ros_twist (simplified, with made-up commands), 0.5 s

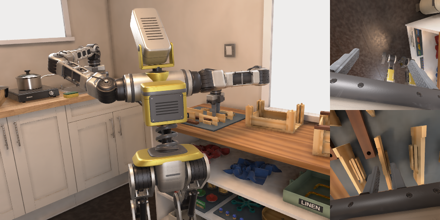R 335 -386 51, 0 0 -100, 51 -86 0, 25. L 463 275 251, 0 0 -100, 0 -100 0, 110. Base. Camera -1210 226 509, 95 -19 -25, -21 -98 -6

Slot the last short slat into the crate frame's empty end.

right_twist: {linear: {x: 0.000, y: 0.000, z: 0.001}, angular: {x: 0.00, y: 0.00, z: 0.00}}
right_gripper: {position: 0.000}
left_twist: {linear: {x: 0.000, y: 0.000, z: 0.000}, angular: {x: 0.00, y: 0.00, z: 0.00}}
left_gripper: {position: 0.110}
cmd_vel: {linear: {x: 0.000, y: 0.000}, angular: {z: 0.000}}
